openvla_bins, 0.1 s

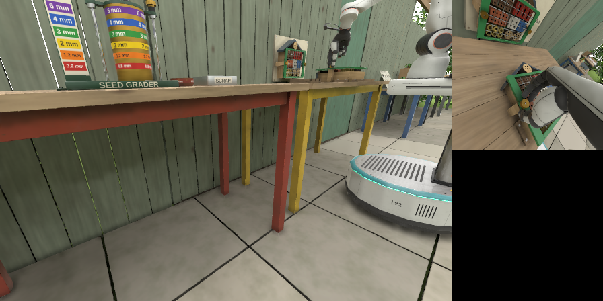R 724 -590 1285, 3 93 37, 30 -36 88, 33, tips 21 39 177, 33 94 178, 9 94 177, -14 57 94, -30 55 84. Base. Camera 807, -2 -94 -33

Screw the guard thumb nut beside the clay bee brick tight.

128 128 128 128 128 128 57 128 130 128 128 125 127 128 126 128 128 128 128 128 128 128 128 128 128
